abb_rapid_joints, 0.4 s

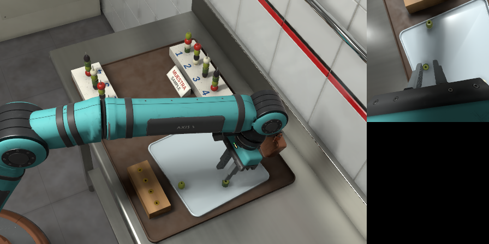R joints 33 23 71 -5 105 -15, 679 -429 67, -33 12 -94, 33 94 1, 25. Camera 109 -810 1132, 44 42 -79, 74 -67 5
MoveAbsJ [33.3,23.0,71.5,-4.8,105.4,-14.6], vmax, fine, tool0;
g_MoveTo 25.5;

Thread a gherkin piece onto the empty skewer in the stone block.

MoveAbsJ [34.0,24.4,70.7,-5.2,105.0,-14.6], vmax, fine, tool0;
